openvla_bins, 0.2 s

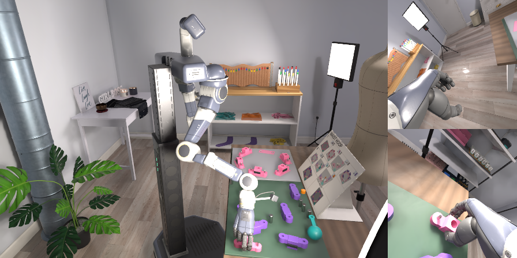R 211 449 1029, 3 92 38, -28 38 -88, 31, tips 15 23 124, 23 69 125, 6 69 125, -10 40 62, -21 40 56. L 77 -129 1982, 4 92 38, -90 20 -38, 49, tips 15 -15 124, 21 -79 125, 4 -79 125, -12 -79 122, -28 -81 109. Base. Camera 849, -4 -92 -38

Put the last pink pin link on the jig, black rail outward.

128 128 128 128 128 128 43 128 128 128 128 128 127 128 128 128 128 128 127 128 128 128 128 128 128 128 128 128 130 128 128 128 128 128 128 128 128 128 128 128 128 128 128 128 128 128 128
